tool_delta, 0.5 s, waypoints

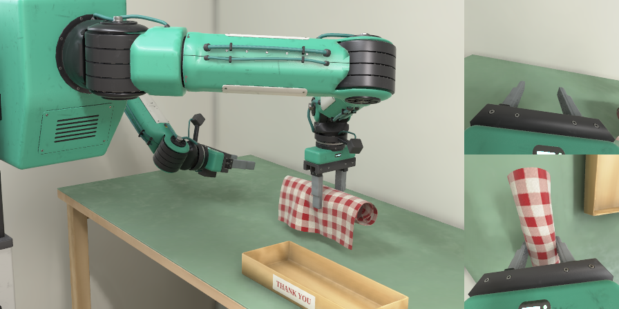R 214 509 1565, 0 100 1, -81 0 -59, 54. L 26 500 1846, 81 24 54, 56 -1 -83, 70. Base. Camera 611, 0 25 97, 100 -1 0

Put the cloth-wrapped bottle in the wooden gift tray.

R618580492500501502490 L500500500500500500500 B500500500
